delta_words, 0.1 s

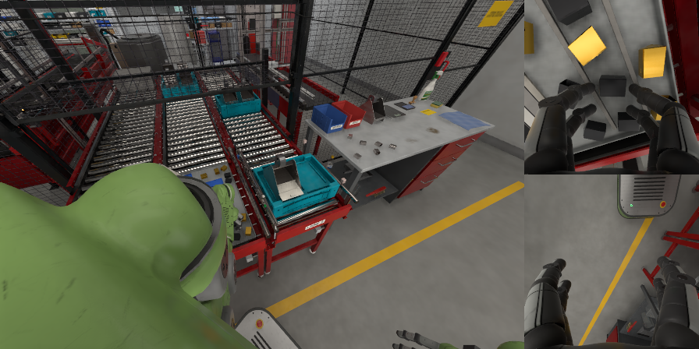R 434 668 -45, 0 100 0, -73 0 68, 126, tips 18 -74 147, 18 74 147, -18 74 147, -18 -74 147. L -155 806 430, 0 100 0, 100 0 -7, 47, tips 18 32 146, 18 -31 146, -18 -31 146, -18 31 146. Base. Head 43 46. Camera 839, 0 72 70, 100 0 0

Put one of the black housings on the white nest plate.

R right 0 tipaway 0 L down 4 tipaway 0 close 11t500492500i500508500m500508500r500492500 B500500500
